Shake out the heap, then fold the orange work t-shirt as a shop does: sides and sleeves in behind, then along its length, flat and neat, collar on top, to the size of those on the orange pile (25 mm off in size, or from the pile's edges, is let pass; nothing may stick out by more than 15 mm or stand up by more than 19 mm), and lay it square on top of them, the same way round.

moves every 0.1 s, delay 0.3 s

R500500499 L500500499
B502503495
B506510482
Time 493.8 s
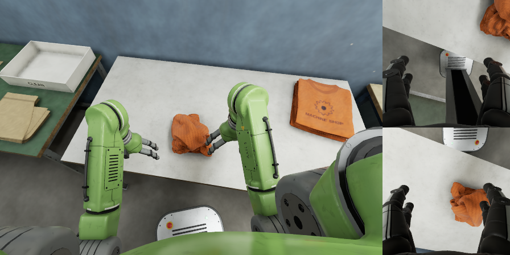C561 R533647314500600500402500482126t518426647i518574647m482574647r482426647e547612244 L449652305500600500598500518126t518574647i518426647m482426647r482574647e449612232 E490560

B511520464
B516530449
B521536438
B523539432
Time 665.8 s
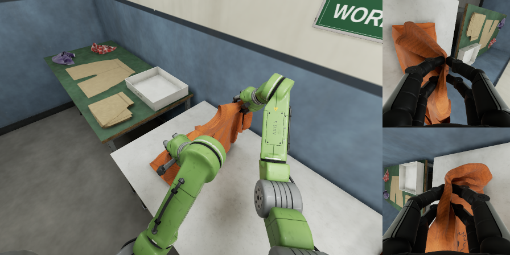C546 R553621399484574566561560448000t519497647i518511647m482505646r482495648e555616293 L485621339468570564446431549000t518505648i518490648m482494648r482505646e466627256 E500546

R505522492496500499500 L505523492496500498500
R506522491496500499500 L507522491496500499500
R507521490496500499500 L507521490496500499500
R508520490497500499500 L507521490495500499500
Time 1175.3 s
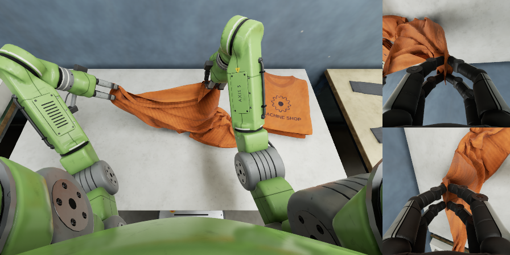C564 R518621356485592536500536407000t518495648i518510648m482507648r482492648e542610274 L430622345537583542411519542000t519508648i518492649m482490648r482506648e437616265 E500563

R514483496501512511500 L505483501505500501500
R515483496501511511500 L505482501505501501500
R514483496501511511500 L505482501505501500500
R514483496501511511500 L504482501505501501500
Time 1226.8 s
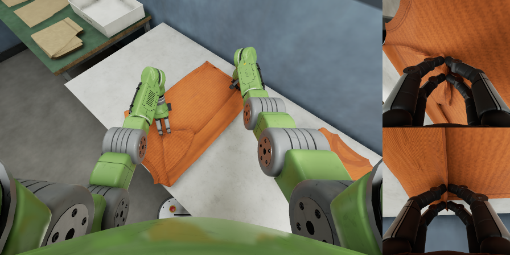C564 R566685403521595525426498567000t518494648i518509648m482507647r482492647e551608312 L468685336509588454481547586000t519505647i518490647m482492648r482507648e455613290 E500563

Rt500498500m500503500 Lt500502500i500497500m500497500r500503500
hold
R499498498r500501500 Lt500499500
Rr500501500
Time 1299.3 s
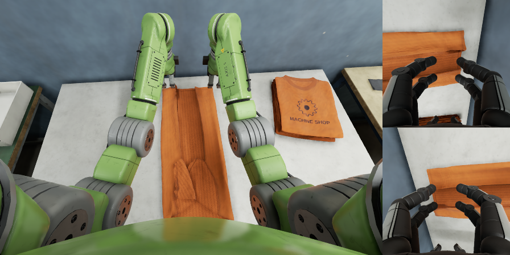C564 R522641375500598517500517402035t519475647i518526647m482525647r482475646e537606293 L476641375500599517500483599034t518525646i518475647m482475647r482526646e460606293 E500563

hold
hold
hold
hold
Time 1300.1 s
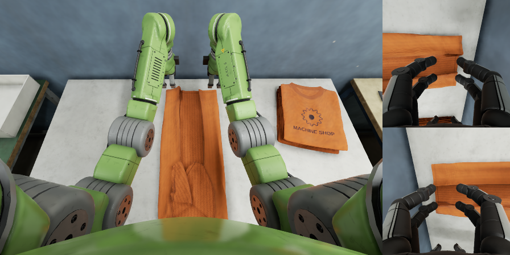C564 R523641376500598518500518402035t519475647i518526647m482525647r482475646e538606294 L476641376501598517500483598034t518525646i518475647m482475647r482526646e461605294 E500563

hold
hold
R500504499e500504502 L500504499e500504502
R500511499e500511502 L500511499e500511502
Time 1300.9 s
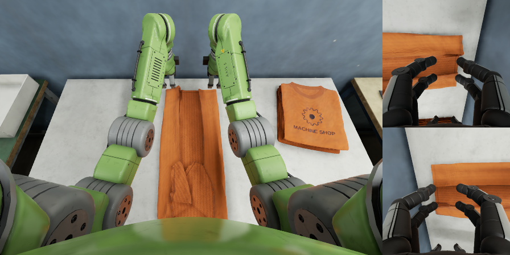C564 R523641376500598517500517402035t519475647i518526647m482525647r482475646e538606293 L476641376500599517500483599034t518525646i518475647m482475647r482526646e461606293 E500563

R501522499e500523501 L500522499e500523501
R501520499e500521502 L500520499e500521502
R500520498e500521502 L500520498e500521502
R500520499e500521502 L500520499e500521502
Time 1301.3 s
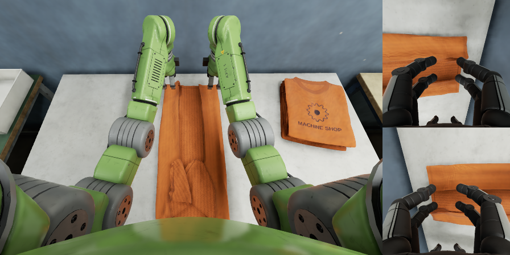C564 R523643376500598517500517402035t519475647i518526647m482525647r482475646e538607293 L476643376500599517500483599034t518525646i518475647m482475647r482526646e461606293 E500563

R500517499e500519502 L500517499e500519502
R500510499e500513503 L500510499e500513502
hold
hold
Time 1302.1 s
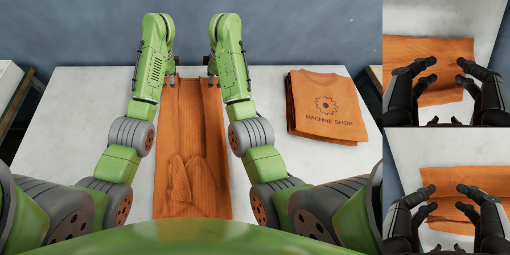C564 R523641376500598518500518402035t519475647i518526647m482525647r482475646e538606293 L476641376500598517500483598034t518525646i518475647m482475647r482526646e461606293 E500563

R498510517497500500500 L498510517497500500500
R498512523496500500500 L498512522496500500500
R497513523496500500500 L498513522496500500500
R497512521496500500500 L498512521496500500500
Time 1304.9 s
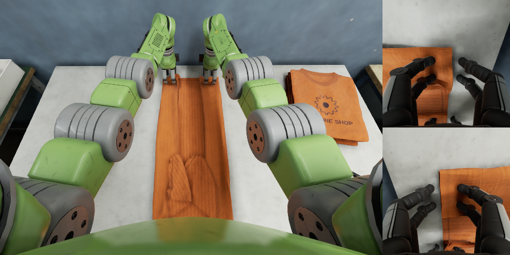C564 R521663397500600500501500400039t519472647i518527646m482527646r482472646e534583323 L474663398500600500499500600039t518528646i518473646m482473646r482528647e463583323 E500563

Rt500502500i500499501m500499501r500502500 Lt500498500i500501501m500501501r500498500
R501502496t500504499i500495499m500495499r500505499 L499502496t500496500i500505500m500505500r500494499
R501502495t500502500i500499500m500498500r500501500 L499502495t500498500i500501500m500501500r500498500
R501502495t500502500i500498500m500497500r500502500 L500502495i500502500m500501500r500499500
R500502495t500506498i500492498m500491498r500508498 L500502495t500495499i500508499m500507499r500493499
R500502495t500504501i500497501m500497501r500504501 L500502494t500498500i500501500m500501501r500499500
R501502495t500503501i500498501m500497501r500503501 L500502494t500496501i500504501m500503501r500496501
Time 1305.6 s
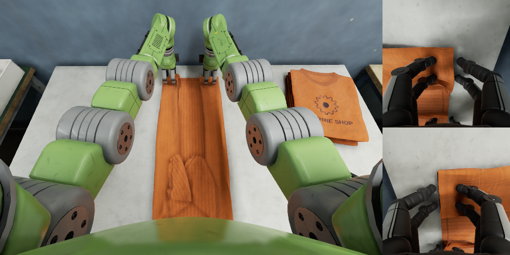C564 R521663397500600500501500400034t519475646i518525646m482525646r482475646e534584322 L474663397500600500499500600034t518525646i518475646m482475646r482525646e462584323 E500563

R501501495t500502501i500499501m500498501r500502501 L499502495t500497501i500503501m500503501r500497501
R501502495t500503499i500497500m500496500r500505499 L499502494t500495500i500503501m500503501r500496500
R501502495t500510496i500488496m500488496r500514495 L500502494t500495500i500504501m500504501r500495500
R501502495t500515494i500481493m500480492r500522491 L500503495t500494500i500504501m500504501r500495500
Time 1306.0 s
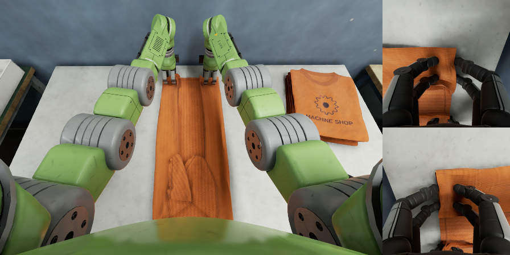C564 R521663396500600500501500400024t519479647i518520646m482519646r482479647e534587321 L474663396500600500499500600026t518522647i518480646m482479646r482521647e462588321 E500563

R500502495t500514495i500481493m500481492r500520492 L499503495i500504501m500504501r500495500
R500501495t500510497i500486495m500486494r500514494 L499503494t500495498i500507498m500506498r500493498
Rm500486495 L499503494t500489495i500516493m500515494r500484493e499504498
R500501496t500510496i500487495m500485494r500514494 L500503495t500484493i500522489m500522490r500477489e500502499
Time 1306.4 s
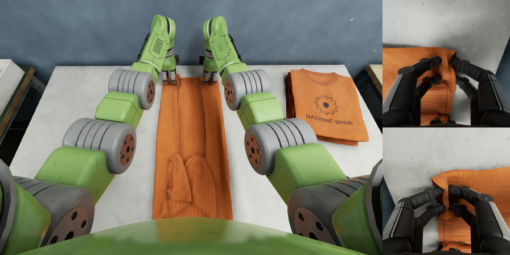C564 R521664395500600500501500400002t519490643i518508642m482509643r482492642e535590319 L474663395500600500499500600015t518515647i518484647m482484647r482516647e462590320 E500563

R500500496t500511496r500515494 L500502496r500480490e500501500
Ri500486494m500485493 Lr500483492e500501500
Rm500484493r500516493 Li500517492
R501501497t500512495i500485493r500517493 Lt501489495
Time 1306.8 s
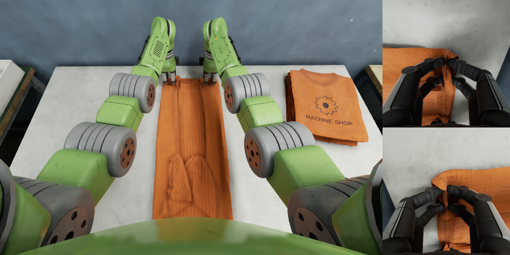C564 R521664394500600500501500400001t519490644i518507643m482508643r482491643e535592318 L474664394500600500499500600000t518509644i518492644m482491644r482508644e462592318 E500563

hold
Ri500484493m500483492 Lt500488495
Rt500512494r500517492 Lr500482492
R501501496 L500501496i500518491m500517492
Rt500513494 Lt500488494m500518492
Lr500482491
R500501497m500482492
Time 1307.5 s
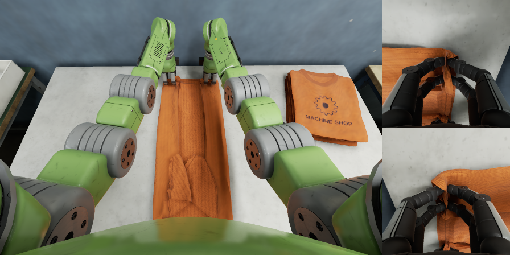C564 R521664394500600500501500400001t519491645i518508644m482508644r482492644e535592318 L474664394500600500499500600000t518508645i518492644m482491644r482508644e462593318 E500563

Rr500518492
hold
Ri500483492m500482491
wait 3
R501498496 L500498496
R501495495501500500500 L500495495501500500500
R500493495 L500493494
R500491494502500500500 L499491493502500500500i500519491
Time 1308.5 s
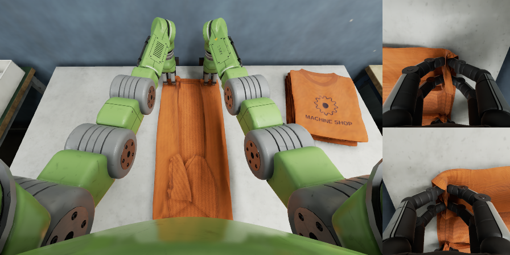C564 R521664393500600500501500400001t519491645i518508644m482508645r482492644e535593317 L474664394500600500499500600000t518508645i518492644m482491644r482508645e462593318 E500563

R500487492 L500487491502500500500
R500484489502500500500 L500484488502500500500
R500482488502500500500 L500482488502500500500
R501484488502500500500 L499484488502500500500t500487494
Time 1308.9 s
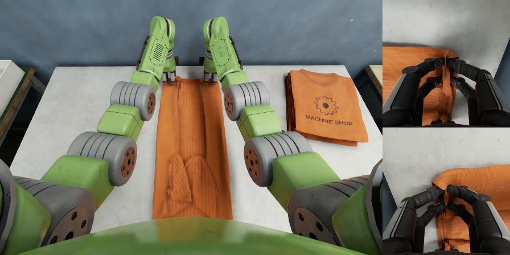C564 R521661391500600502501502400001t519491645i518507644m482508645r482492645e535596314 L474661392500600502499498600000t518508645i518492645m482492644r482508645e462596314 E500563

R501490492 L500490492
hold
Lr500481491
hold
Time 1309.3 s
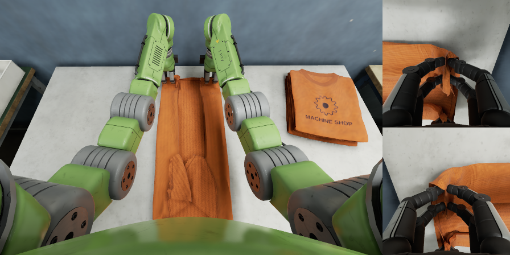C564 R521655388500600505501505400001t519491645i518507644m482508645r482492645e536600309 L474655388500600505499495600000t518508645i518492645m482492644r482508645e461600309 E500563

hold
Lm500519491
hold
R500498498 L499499498
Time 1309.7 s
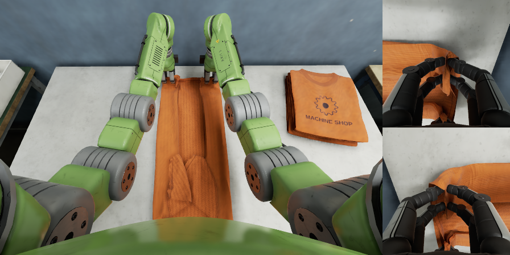C564 R521655387500600505501505400001t519491645i518507644m482508645r482492645e536600308 L474655388500600505499495600000t518508645i518492645m482491645r482508645e461600308 E500563

Lr500481490
hold
hold
hold
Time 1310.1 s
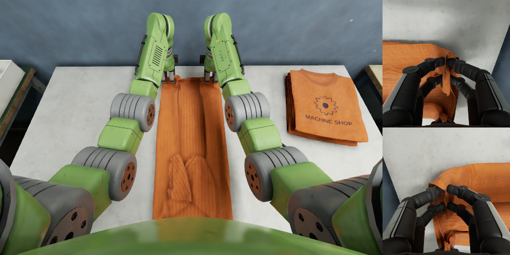C564 R521654387500600505501505400001t519491645i518507644m482508645r482492645e536600308 L474654388500600505499495600000t518508645i518492645m482492645r482508645e461600309 E500563

R501492490502500500500 L500492490502500500500
R501485482503500500500 L500484482503500500500
R500481477503500500500 L501480477503500500500
R500480477503500500500 L501480476503500500500
R500482478503500500500 L500482477503500500500
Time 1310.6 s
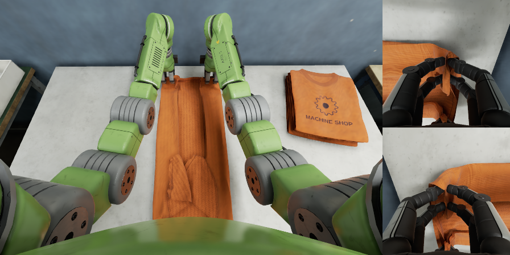C564 R521653385500600506501506400001t519491645i518507644m482508645r482492645e536601306 L474653385500600507499493600000t518508645i518492645m482492645r482508645e461601306 E500563

R500483479503500500500 L500483479503500501500
R500484478503500500500 L500484478503501501500
R500485477503500499500 L501485477503500500500
R500485476503500499500 L500485476503500500500
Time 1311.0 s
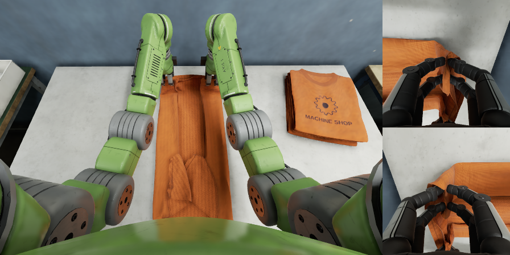C564 R521645377500599512500512401001t519491645i518507644m482508645r482492645e537605298 L474645377500599512499488599000t518508645i518492645m482492645r482508645e460606298 E500563

R500485476503500500500 L500485476503500500500
R500486477504500500500 L500486476504500500500
R500487477504500500500 L501486477504500500500
R500487477504500500500 L501487477503500500500
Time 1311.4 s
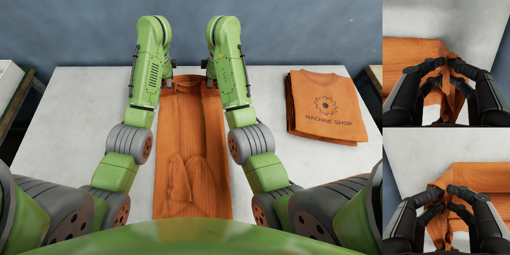C564 R521639368500599517500517401001t519491645i518507644m482508645r482492645e538607289 L474639368500599517499483599000t518508645i518492645m482492645r482508645e460608289 E500563

R500487478503500500500 L500487478503500500500
R500492486 L499492486
R500497494 L500497494
Re501496498 Le500493498
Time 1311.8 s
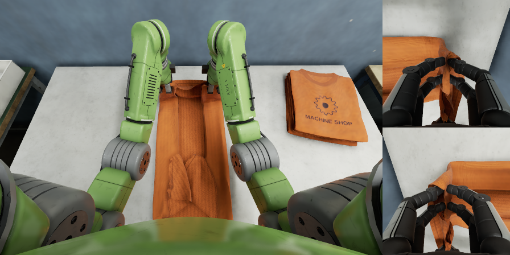C564 R521633359500597524500524403001t519491645i518507644m482508645r482492645e539609280 L474633359500597523499477597000t518508645i518492645m482492645r482508645e459609280 E500563

hold
hold
hold
hold
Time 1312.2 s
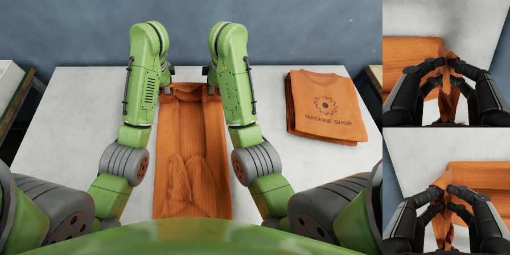C564 R521632357500597524500524403001t519491645i518507644m482508645r482492645e539609276 L474632357500597524499476597000t518508645i518492645m482492645r482508645e458609276 E500563

L500499499
hold
hold
L500499499
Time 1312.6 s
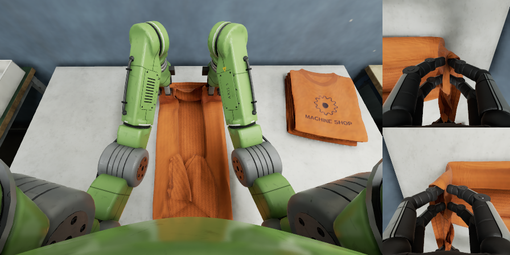C564 R521632356500597524500524403001t519491645i518507644m482508645r482492645e539608277 L474632357500597524499476597000t518508645i518492645m482492645r482508645e458608276 E500563

R500495499 L500495499
R500488499e500488499 L500488499e500489500
R500480499e500479499 L500480499e500481500
R500474498e500474500 L500474499e500475500
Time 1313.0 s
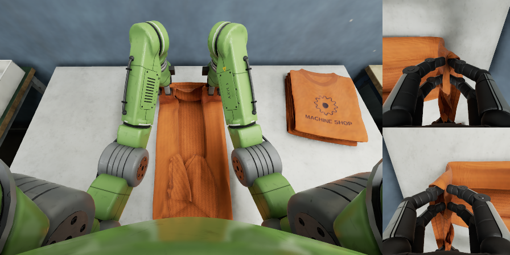C564 R521632356500597524500524403001t519491645i518507644m482508645r482492645e539608276 L474632357500597524499476597000t518508645i518492645m482492645r482508645e458608276 E500563

R500471498e500473501 L500471498e500473501
R500471499e500473501 L500471499e501473501
R500474499e500476501 L500474499e500476501
R500477499e500479501 L500477499e500478500
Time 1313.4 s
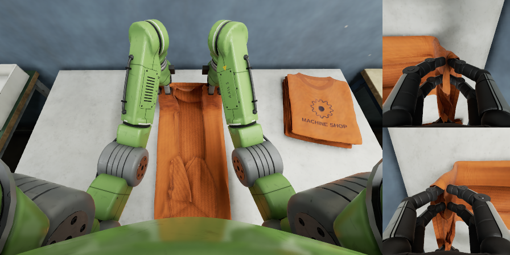C564 R521631356500597524500524403001t519491645i518507644m482508645r482492645e539608276 L474631357500597524499476597000t518508645i518492645m482492645r482508645e458608276 E500563

R500478499e500479501 L500477499e500479500
R500478499e500479500 L500478499e500479500
R500483499e500482499 L500482499e500482500
R500490499e500489499 L500491499e499489499
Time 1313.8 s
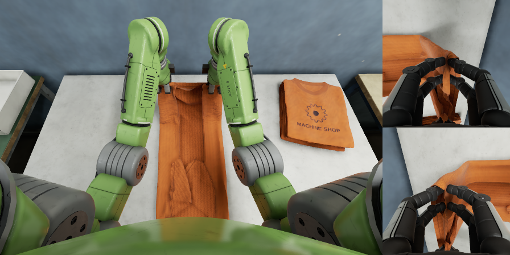C564 R521629356500597524501524403001t519491645i518507644m482508645r482492645e539607276 L474630357500597524499476597000t518508645i518492645m482492645r482508645e458607276 E500563

L500497499
hold
hold
hold
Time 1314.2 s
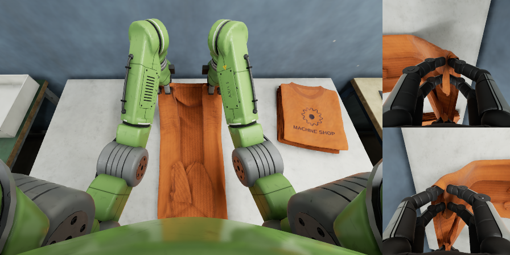C564 R521631356500597524501524403001t519491645i518507644m482508645r482492645e539607276 L474631357500597524499476597000t518508645i518492645m482492645r482508645e458607276 E500563

hold
hold
hold
hold
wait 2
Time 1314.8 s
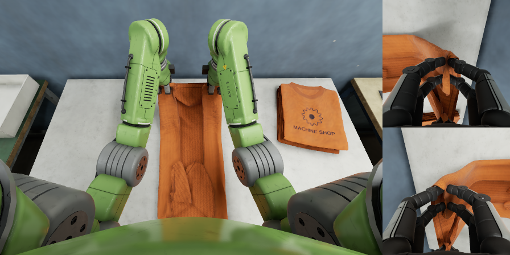C564 R521630356500597524501524403001t519491645i518507644m482508645r482492645e539606276 L474631357500597524499476597000t518508645i518492645m482492645r482508645e458606276 E500563

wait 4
B498500500
B490500500
B476500501
B461500501
B449499501
B441499501
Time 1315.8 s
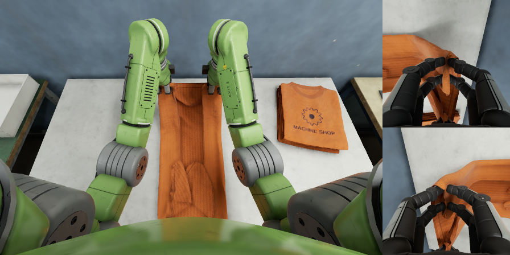C564 R521631356500597523500523403001t519491645i518507644m482508645r482492645e539606275 L474631356500597523499477597000t518508645i518492645m482492645r482508645e458606275 E500563

R501498495501500500500 B438499502
B440499502
L500502504500500500500 B446499501
B457500501
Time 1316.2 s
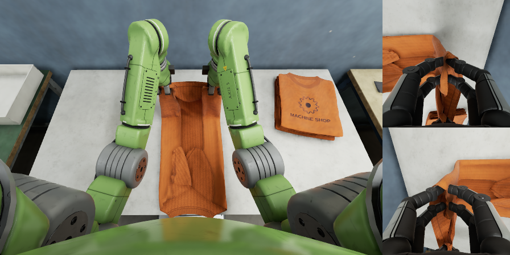C564 R521630355500597524501524403001t519491645i518507644m482508645r482492645e540606274 L474630355500597524499476597000t518508645i518492645m482492645r482508645e458606274 E500563

B470500501
B485500501
hold
hold
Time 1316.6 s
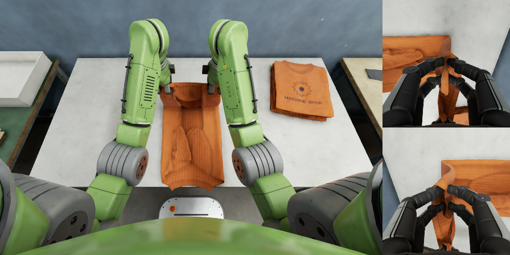C563 R521630357500597524500524403001t519491645i518507644m482508645r482492645e539607278 L474630358500597524499476597000t518508645i518492645m482492645r482508645e458607278 E500563

L500502503
hold
hold
hold
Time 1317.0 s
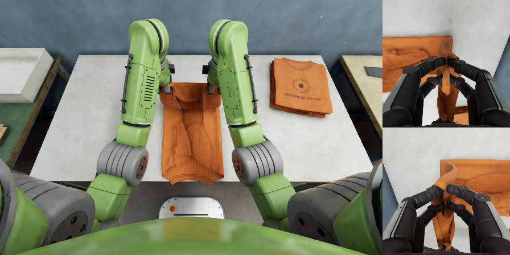C564 R521630357500597524500524403001t519491645i518507644m482508645r482492645e539607277 L474630357500597524499476597000t518508645i518492645m482492645r482508645e458607277 E500563

hold
R500499500
hold
hold
